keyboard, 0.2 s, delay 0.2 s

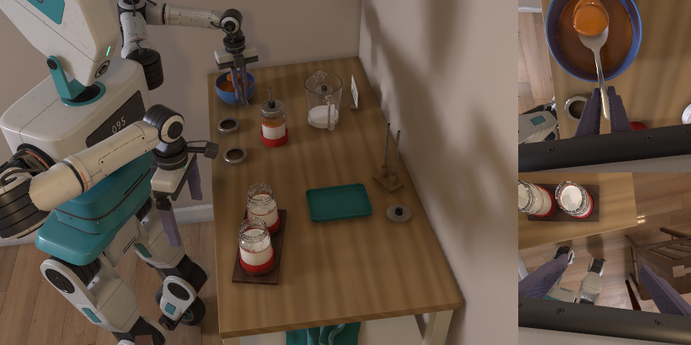R -231 901 855, 0 100 0, -25 0 -97, 128. L -143 1082 1575, 2 100 -6, 96 -1 26, 14. Base. Camera 1163, -5 67 74, 100 8 0

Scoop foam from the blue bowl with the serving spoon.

L> r2 x14
